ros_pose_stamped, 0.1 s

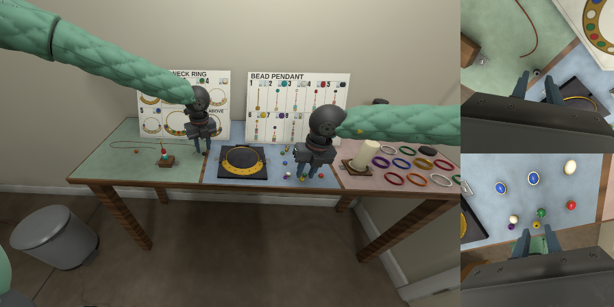R 578 -198 40, 0 0 -100, 5 -100 0, 30. L 679 187 36, 0 0 -100, 56 -83 0, 33. Head 7 41. Camera 145 9 488, 75 9 -66, 12 -99 0
right_pose: {position: {x: 0.5780, y: -0.1975, z: 0.0401}, orientation: {x: -1.000, y: -0.026, z: 0.001, w: 0.000}}
right_gripper: {position: 0.0297}
left_pose: {position: {x: 0.6790, y: 0.1870, z: 0.0363}, orientation: {x: 0.957, y: 0.290, z: 0.000, w: 0.001}}
left_gripper: {position: 0.0328}
head: {pan: 0.120, tilt: 0.709}

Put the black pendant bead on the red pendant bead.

left_pose: {position: {x: 0.6787, y: 0.1874, z: 0.0311}, orientation: {x: 0.957, y: 0.290, z: 0.000, w: 0.001}}
